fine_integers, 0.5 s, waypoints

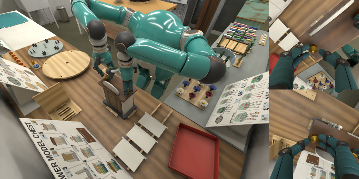R 453 -12 217, 0 1 -100, -45 89 1, 25, tips 0 -22 145, 12 20 146, -12 20 147. L 448 137 217, 0 0 -100, -65 -76 0, 25, tips 0 21 146, 12 -20 147, -12 -21 147. Base. Camera 728 418 668, -50 -42 -76, -66 75 1
45338,-1194,21687,-7247,30507,118,2479,0,-2174,14539,1152,1991,14638,-1152,2039,14698,44835,13740,21728,29458,-10887,-31,2453,0,2127,14569,1151,-2021,14686,-1152,-2050,14677,0,0,0

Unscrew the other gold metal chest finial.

45217,-1207,20668,1139,31339,177,394,0,-1839,14509,1151,1437,14649,-1151,1439,14698,44811,13870,20716,25490,-18345,-27,316,0,1575,14497,1151,-1421,14686,-1152,-1550,14677,0,2,1
